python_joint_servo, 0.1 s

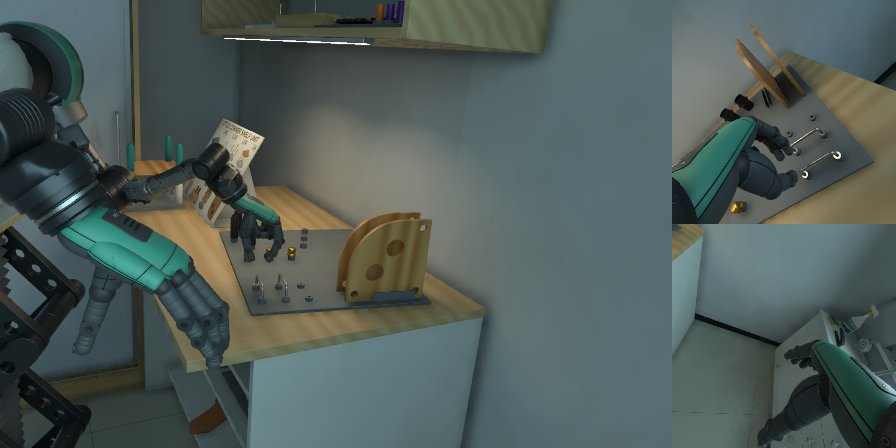R joints -4 54 42 103 64 -87 -12, 402 -549 1036, 0 0 -100, 100 0 0, 96, tips 15 -12 123, 21 106 124, 4 106 125, -13 107 122, -28 104 102. L joints 26 13 -35 106 -3 -92 46, 505 86 891, 0 1 -100, -98 -20 0, 20, tips 15 -29 125, 24 -64 125, 6 -64 125, -10 -40 66, -21 -39 60. Torso joints 301. Base. Camera 494 -1023 1303, 14 95 -29, 99 -12 8
right.servo_j([-0.077, 0.938, 0.740, 1.794, 1.119, -1.523, -0.213])
right.gripper.move(0.096)
right.move_thumb(0.015, -0.012, 0.123)
right.move_index(0.021, 0.106, 0.124)
right.move_middle(0.004, 0.106, 0.125)
right.move_ring(-0.013, 0.107, 0.122)
right.move_little(-0.028, 0.104, 0.102)
left.servo_j([0.461, 0.232, -0.607, 1.858, -0.056, -1.606, 0.794])
left.gripper.move(0.020)
left.move_thumb(0.015, -0.029, 0.125)
left.move_index(0.024, -0.064, 0.125)
left.move_middle(0.006, -0.064, 0.125)
left.move_ring(-0.010, -0.040, 0.066)
left.move_little(-0.021, -0.039, 0.060)
torso.move(0.301)
base.move(0.000, 0.000, 0.000)

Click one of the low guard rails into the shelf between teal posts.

right.servo_j([-0.077, 0.938, 0.739, 1.792, 1.119, -1.522, -0.214])
left.servo_j([0.457, 0.234, -0.603, 1.854, -0.047, -1.591, 0.795])
left.gripper.move(0.019)
left.move_thumb(0.015, -0.030, 0.124)
left.move_index(0.023, -0.065, 0.125)
